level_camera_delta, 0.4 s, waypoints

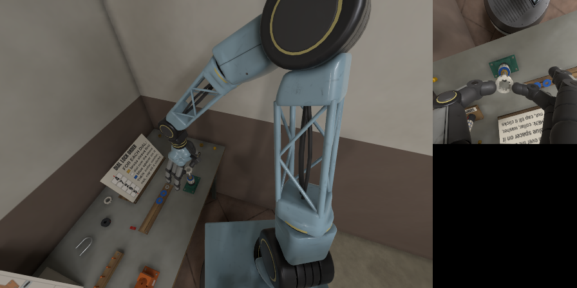R -136 669 405, 6 100 -7, -64 -2 -77, 27, tips 0 -28 158, 30 94 176, 0 23 160, -30 94 176. Base. Camera 820, 0 76 65, 100 0 0

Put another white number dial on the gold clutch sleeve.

R501530499497500498485t500505498i500500500m500492497r500500500 B500500500
